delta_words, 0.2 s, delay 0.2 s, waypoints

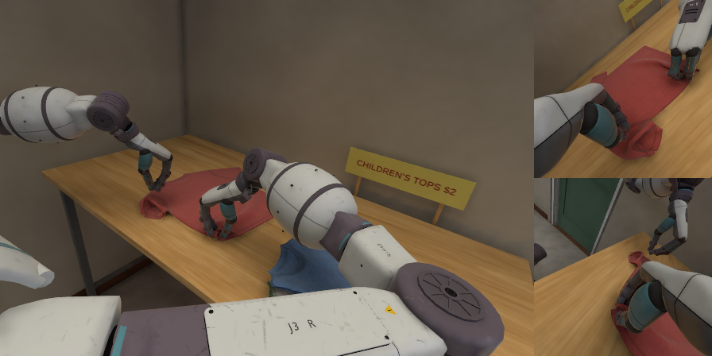R -94 500 652, -1 100 1, -91 -1 41, 17, tips 21 38 153, 31 74 155, 5 78 155. L -309 443 780, -7 99 -9, -75 -11 -65, 0, tips 19 -51 152, 30 -65 154, 6 -64 155. Base. Camera 1321, 4 44 90, 100 -9 0

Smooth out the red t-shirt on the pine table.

R right 6 down 4 near 4 cw 4 open 52t501475500i498530497m501524499 L right 0 open 1t501500500i501500500m500501500 B500500500
